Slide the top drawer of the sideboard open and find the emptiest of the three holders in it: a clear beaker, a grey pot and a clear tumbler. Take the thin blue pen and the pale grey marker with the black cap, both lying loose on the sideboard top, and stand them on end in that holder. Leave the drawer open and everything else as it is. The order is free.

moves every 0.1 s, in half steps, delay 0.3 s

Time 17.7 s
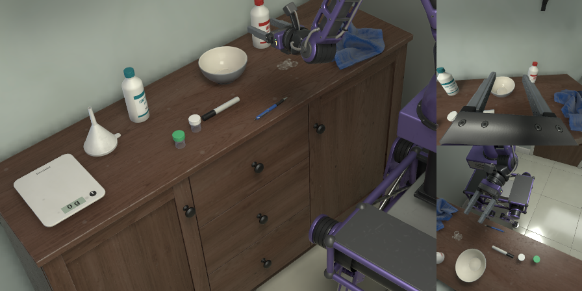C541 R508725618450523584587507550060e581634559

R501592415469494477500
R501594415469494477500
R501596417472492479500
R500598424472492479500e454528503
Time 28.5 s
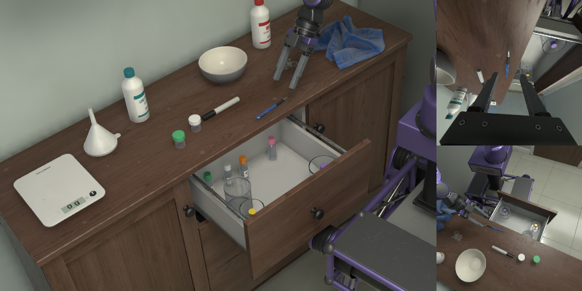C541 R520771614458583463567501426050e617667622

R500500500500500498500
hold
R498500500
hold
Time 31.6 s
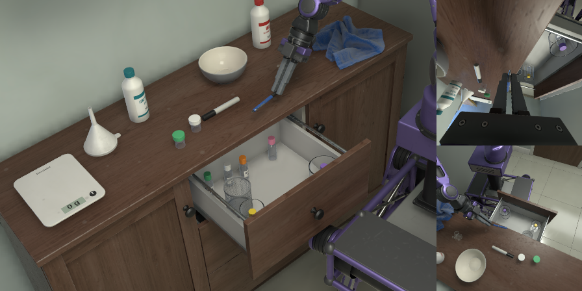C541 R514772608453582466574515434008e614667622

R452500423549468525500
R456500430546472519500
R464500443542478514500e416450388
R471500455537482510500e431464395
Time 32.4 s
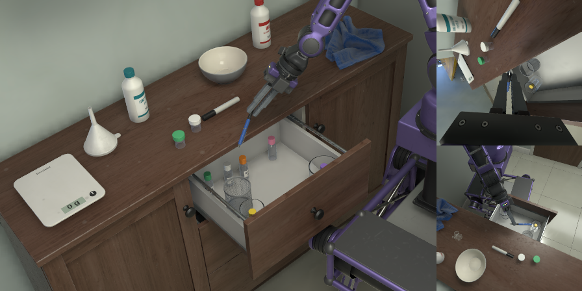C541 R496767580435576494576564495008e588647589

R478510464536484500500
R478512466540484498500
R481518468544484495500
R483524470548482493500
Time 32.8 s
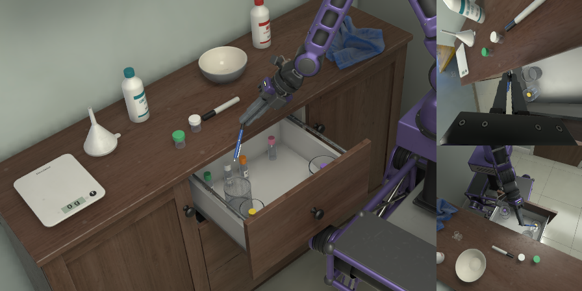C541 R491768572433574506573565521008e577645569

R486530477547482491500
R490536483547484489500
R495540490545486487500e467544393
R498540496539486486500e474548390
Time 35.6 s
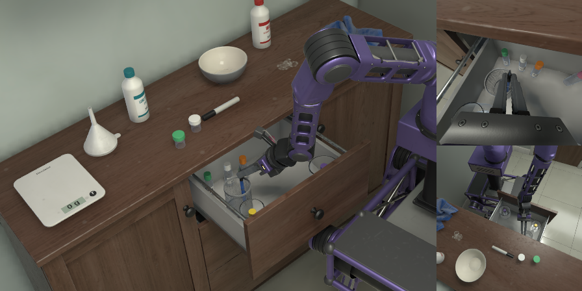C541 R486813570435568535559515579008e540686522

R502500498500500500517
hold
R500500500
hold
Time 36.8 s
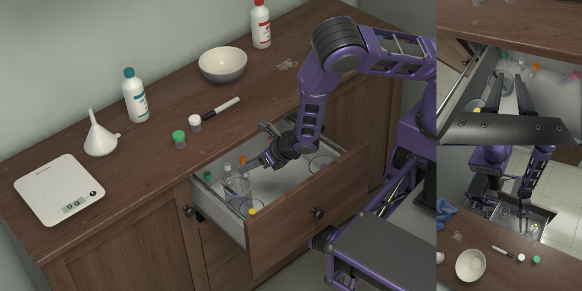C541 R489803568435568535558515580025e544680521

R496420561501462490500
R494440575503456488500
R495456567503458490500
R494464559503462492500
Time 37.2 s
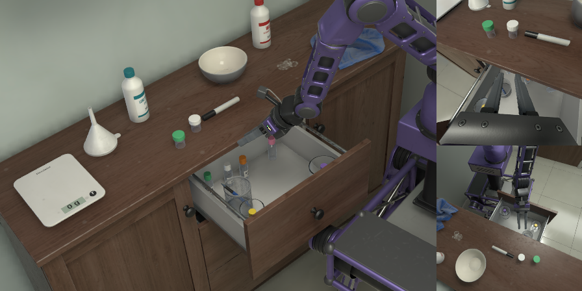C541 R490780573433569527549513586025e559658531

R496468559503464492500
R498472555503466492500
R497474551503470494500
R497474549503470494500
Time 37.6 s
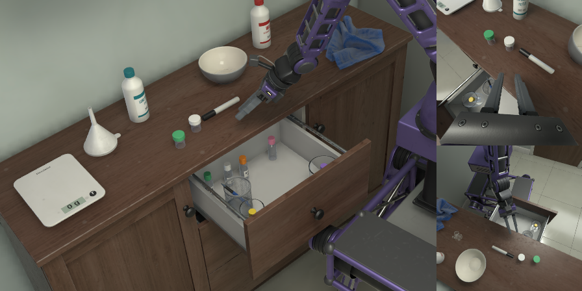C541 R488771588433574509522508597025e568648557

R497476551503468494500e510504535
R497484569505460493500e480518524
R497498585509450489500
R503522584507456489500
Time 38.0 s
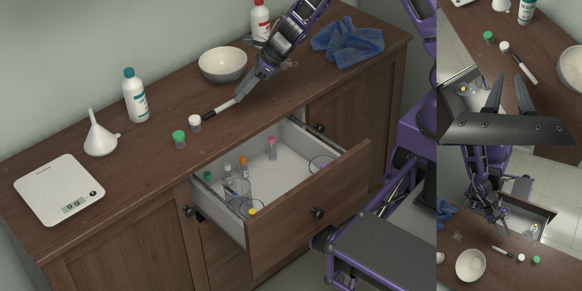C541 R487764599436577496500505600025e576647574

R504544560505470493500
R500544536504482498500
R498530518
R499516508500496500500
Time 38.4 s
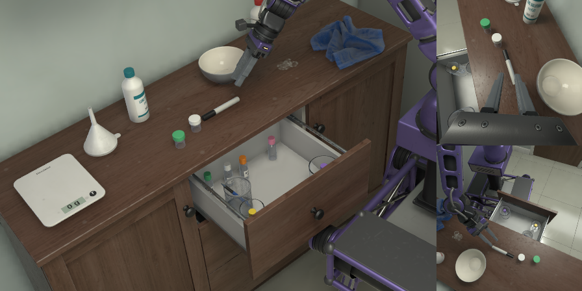C541 R487766615445581481470501595025e569653581

R500508504
R500504502
R500502500
hold
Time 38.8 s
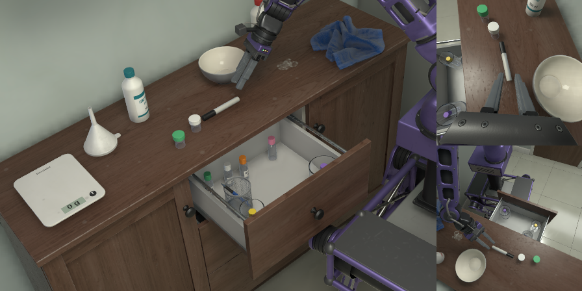C541 R487772619447582479464501593025e565659587

hold
R491518495500500500516
R483538492502498500500
R479548490
R483548492500498500500
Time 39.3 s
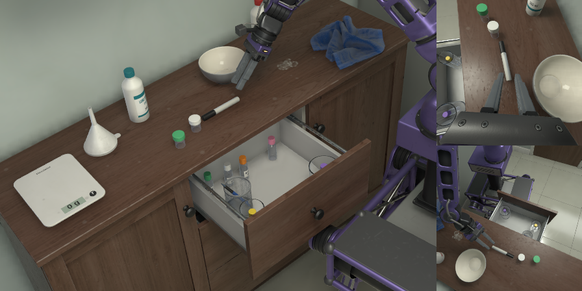C541 R487772620447582479464500593025e565659587

R487536495
R496524498
R500512500
R500508500
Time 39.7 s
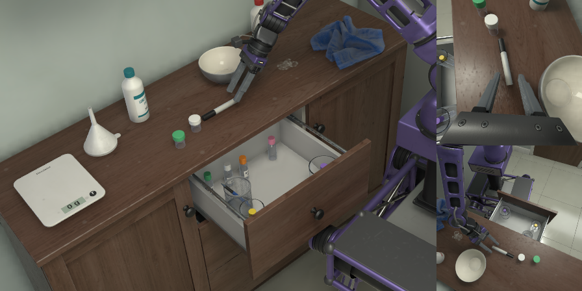C541 R483782618447582478462500593041e560665590

R500504500
hold
hold
R500502500500500500470
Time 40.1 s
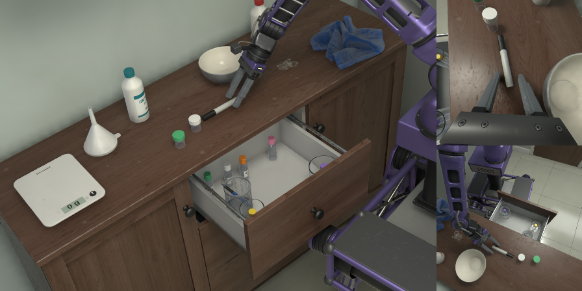C541 R482785617447582478462500593041e559667591

hold
R500500500
hold
R500500500500500500494
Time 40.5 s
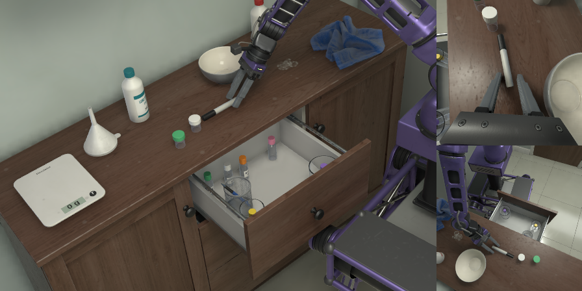C541 R482786617447582478462500593028e558668591

hold
R500496500500500500494
R500474496496506498500
R501448490492514499500
R500418480488524497504
R499400472479534494500
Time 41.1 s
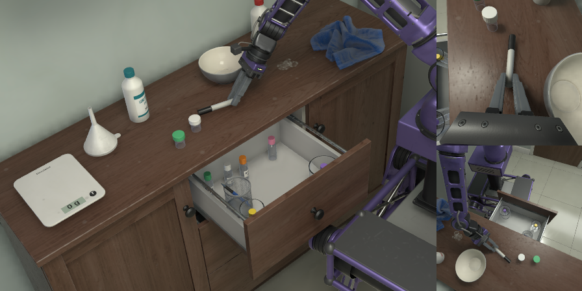C541 R482785617447582478462500593015e558668591

R500400460471548491500
R499414456465560492500
R499440452461566492500
R499464452457568492500
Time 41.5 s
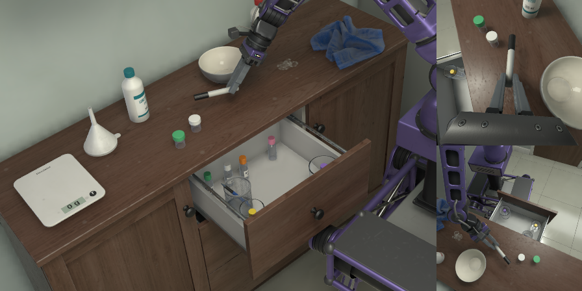C541 R482769613445581479479510597015e564658583

R499480450455568493500
R499484452457566492500
R499486452457566492500
R499486450455566495500e526482475
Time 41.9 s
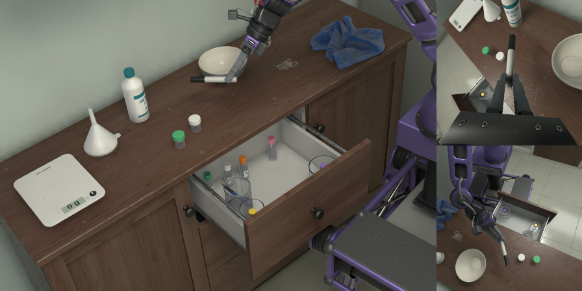C541 R482756603441579483525538589015e571649571

R499486450455566497500e528482479
R499486452455566497500
R501486450453564497500
R501486452453564497500
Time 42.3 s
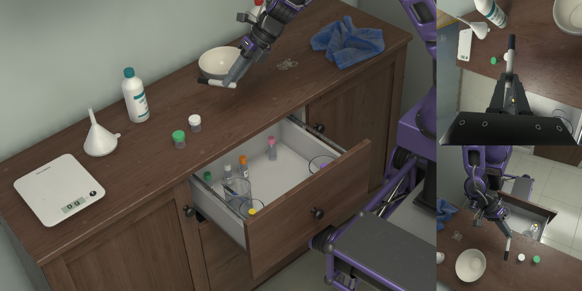C541 R482752593438577487563559550015e576644564

R499484452454564499500
R499486450452564501500
R501486452452564501500
R499486452452564501500
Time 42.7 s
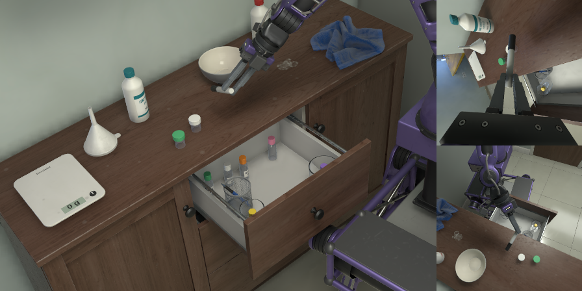C541 R482749582435575492576565493015e582641559

R499494452452562503500
R499504456454558505500
R500522464458552504500
R501536470462548504500
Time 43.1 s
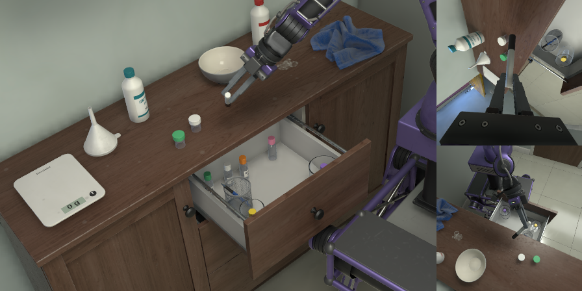C541 R482746571432573498558552438015e587639555

R500554478464544504500
R498574484468540505500
R499586492474532505500
R500584496480524504500
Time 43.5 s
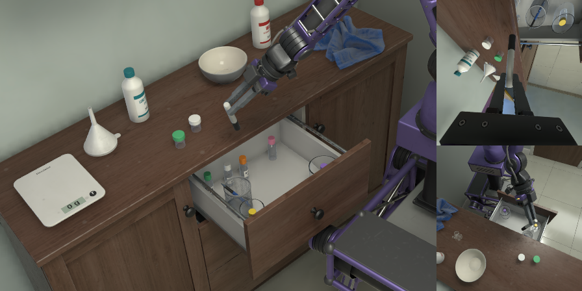C541 R483750563430571502526528407015e585640548

R500580502484520504500
R500578500488516503500
R502564500490512501500
R500546500492508501500
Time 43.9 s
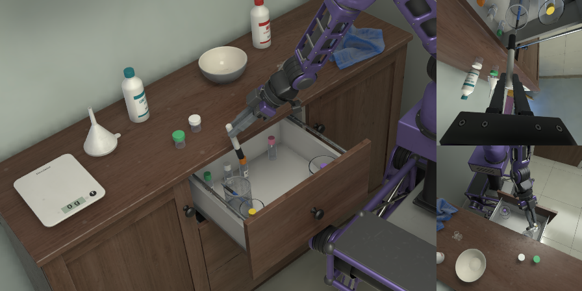C541 R482767561429570505501509400015e570648540

R500526500496506500500
R500512500
hold
hold
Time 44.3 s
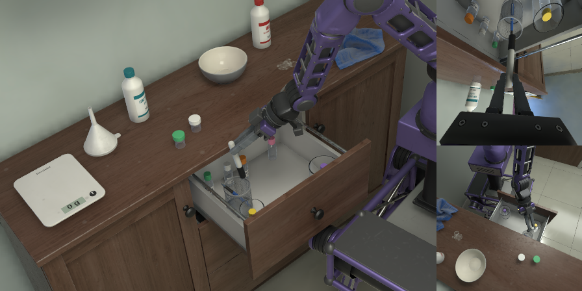C541 R482781561428569507491501400015e558657536

R500504500
R498522496
R495544492
R491562493498498498500
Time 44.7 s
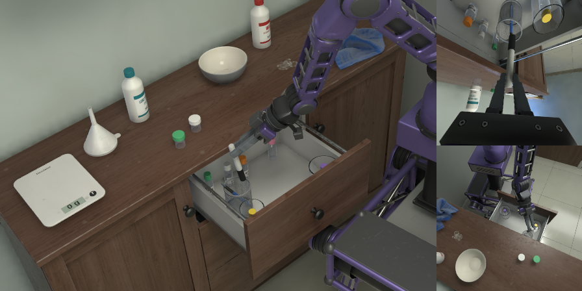C541 R482783561428569508490501401015e557658535

R491572493e452560487
R489572495500498498500
R489570493
R492562499500500498500
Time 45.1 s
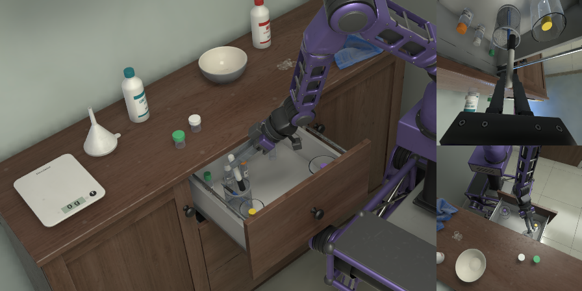C541 R481793560429570507490500400015e551665534

R494552499
R496538500
R496526500
R498514500
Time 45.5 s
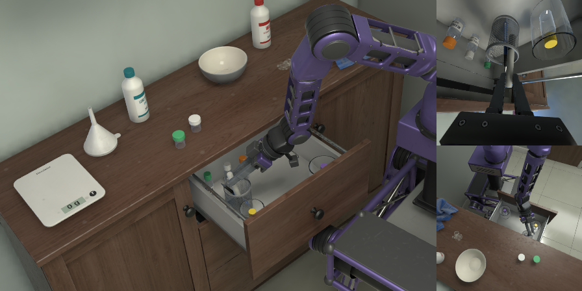C541 R479808559430571506491500400015e542678531

R500506500500500498500
R500502500
hold
R500500500
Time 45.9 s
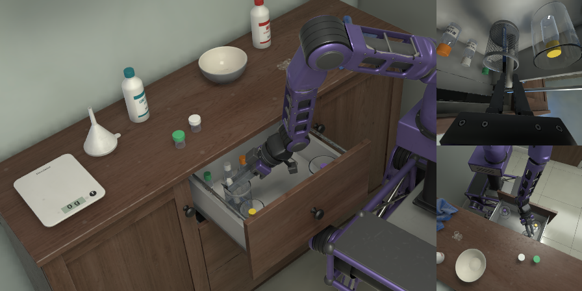C541 R478813559430571506491500400015e539684531

hold
R500500500500500500540
R500500500500500500540
R500500500500500500540
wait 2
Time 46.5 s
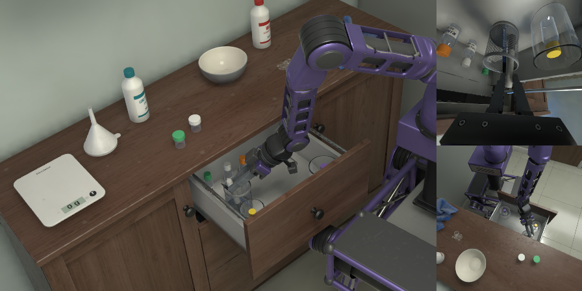C541 R478813559430572506491500400020e539684531

hold
R502496500
R510480499
R520458498
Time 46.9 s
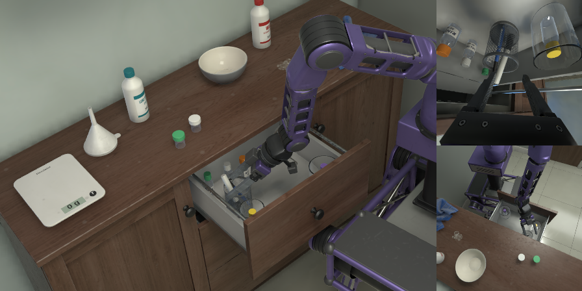C541 R478813559430572506491500400060e539684531

R522430498500500498500
R518410498499500494500
R514402499499500488500
R510404499498500484500
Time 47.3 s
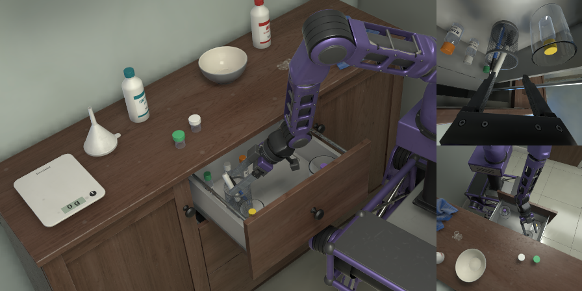C541 R480808559430571506491500400060e541680531

R508416499498500480500
R506432499498500478500
R504452500498500482500
R502468502499500488500
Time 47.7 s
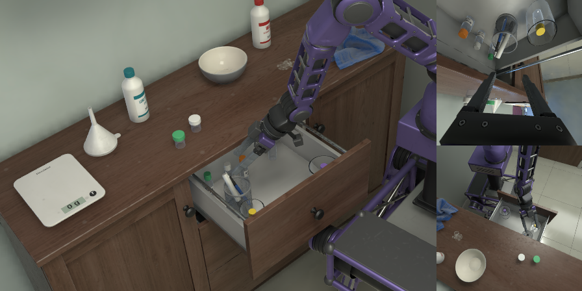C541 R484788558436577506491500400060e556659537

R500486500499500492500
hold
hold
hold
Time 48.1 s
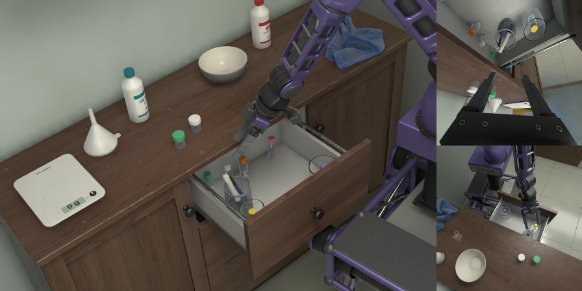C541 R485777558446584505491500400060e566649547

R500500500
hold
hold
hold
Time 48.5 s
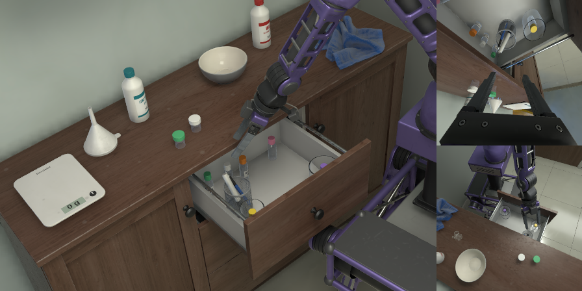C541 R485776558448585505491500400060e567649549

hold
hold
hold
hold
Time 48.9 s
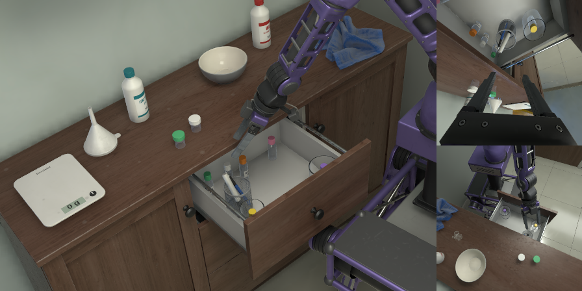C541 R485776558448585505491500400060e567649549

hold
hold
hold
hold
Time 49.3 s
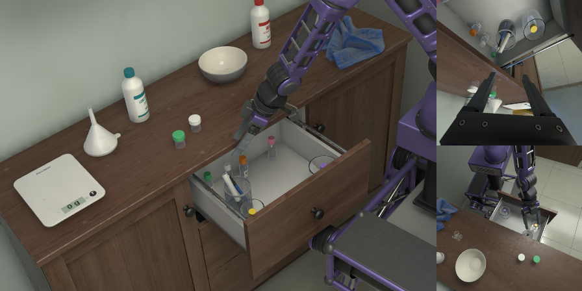C541 R485776558448585505491500400060e567649549

done
